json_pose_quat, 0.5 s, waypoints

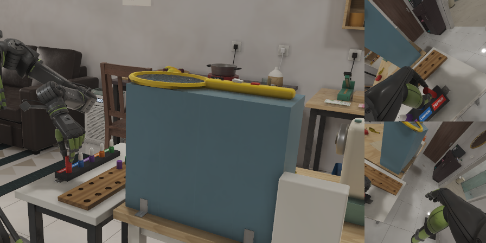R 482 -124 288, 0 0 -100, 100 0 0, 96, tips 15 -12 123, 21 106 124, 4 106 125, -13 107 122, -28 104 102. L 501 108 70, 4 -1 -100, -100 4 -4, 5, tips 15 -33 124, 16 -60 126, 7 -45 63, -11 -43 56, -22 -42 51. Base. Camera 1472 -647 538, -55 79 -27, 81 58 4
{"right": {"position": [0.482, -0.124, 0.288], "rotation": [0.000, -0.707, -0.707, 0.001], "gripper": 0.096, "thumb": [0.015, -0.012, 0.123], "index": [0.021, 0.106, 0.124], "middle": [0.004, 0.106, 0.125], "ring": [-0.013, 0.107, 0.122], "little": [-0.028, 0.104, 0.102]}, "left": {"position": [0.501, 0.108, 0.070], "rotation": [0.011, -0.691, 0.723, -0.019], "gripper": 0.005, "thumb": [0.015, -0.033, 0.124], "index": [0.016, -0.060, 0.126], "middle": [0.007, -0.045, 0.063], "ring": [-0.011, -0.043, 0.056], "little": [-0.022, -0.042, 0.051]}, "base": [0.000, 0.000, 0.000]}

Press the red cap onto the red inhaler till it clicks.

{"left": {"position": [0.500, 0.108, 0.061], "rotation": [0.010, -0.691, 0.723, -0.018], "gripper": 0.000, "thumb": [0.019, -0.062, 0.112], "index": [0.021, -0.030, 0.112]}}
